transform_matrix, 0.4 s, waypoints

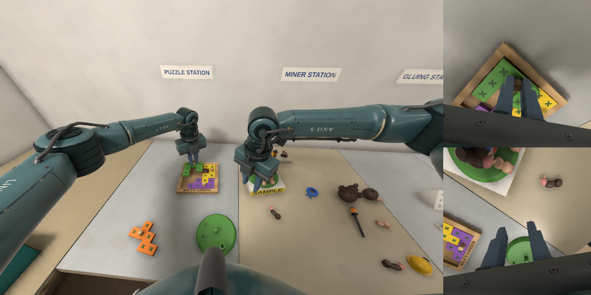R 400 -108 121, 1 -1 -100, -74 -67 0, 30. L 587 95 46, 0 1 -100, 46 -89 -1, 12. Base. Camera 115 -4 488, 79 -4 -62, -5 -100 0
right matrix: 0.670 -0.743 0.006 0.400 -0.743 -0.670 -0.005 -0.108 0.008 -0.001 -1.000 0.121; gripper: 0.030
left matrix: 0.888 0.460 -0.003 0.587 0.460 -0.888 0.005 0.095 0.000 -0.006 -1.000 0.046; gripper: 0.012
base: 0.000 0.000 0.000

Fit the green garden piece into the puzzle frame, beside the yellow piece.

right matrix: 0.668 -0.744 0.003 0.400 -0.744 -0.668 -0.006 -0.108 0.007 0.001 -1.000 0.121
left matrix: 0.888 0.459 0.003 0.588 0.459 -0.888 0.003 0.095 0.004 -0.001 -1.000 0.032; gripper: 0.000
